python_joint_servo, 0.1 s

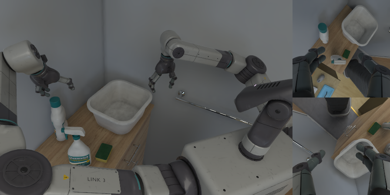R joints 107 14 -80 93 107 -103 -9, 489 32 393, 0 0 -100, 0 100 0, 76, tips 0 -49 146, 12 45 147, -12 45 147. L joints 1 116 3 85 -45 73 -106, 512 485 445, 38 -29 -88, -22 -95 22, 81, tips 0 51 146, 12 -47 147, -12 -47 147. Torso joints 387. Camera -194 451 977, 69 -35 -64, -37 -92 11
right.servo_j([1.873, 0.252, -1.395, 1.615, 1.863, -1.797, -0.150])
right.gripper.move(0.076)
right.move_thumb(0.000, -0.049, 0.146)
right.move_index(0.012, 0.045, 0.147)
right.move_middle(-0.012, 0.045, 0.147)
left.servo_j([0.010, 2.023, 0.058, 1.481, -0.789, 1.272, -1.845])
left.gripper.move(0.081)
left.move_thumb(0.000, 0.051, 0.146)
left.move_index(0.012, -0.047, 0.147)
left.move_middle(-0.012, -0.047, 0.147)
torso.move(0.387)

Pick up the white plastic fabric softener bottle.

right.servo_j([1.873, 0.253, -1.395, 1.617, 1.864, -1.798, -0.149])
right.gripper.move(0.079)
right.move_thumb(0.000, -0.049, 0.145)
right.move_index(0.012, 0.048, 0.147)
right.move_middle(-0.012, 0.048, 0.147)
left.servo_j([-0.019, 1.912, 0.089, 1.455, -0.797, 1.140, -1.954])
left.gripper.move(0.083)
left.move_index(0.012, -0.049, 0.147)
left.move_middle(-0.012, -0.050, 0.147)
